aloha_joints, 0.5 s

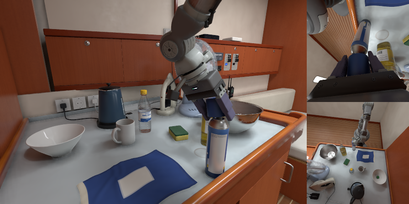R joints -59 21 -16 112 -25 66 98, 364 197 193, 14 -52 -84, 68 67 -30, 60. Torso joints 121. Camera -50 299 331, 95 19 -25, 19 -98 -2
[-1.028, 0.365, -0.271, 1.957, -0.437, 1.154, 1.719, 0.63, 0.121]

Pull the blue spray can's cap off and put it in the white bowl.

[-1.074, 0.348, -0.209, 1.848, -0.473, 1.179, 1.612, 0.54, 0.121]
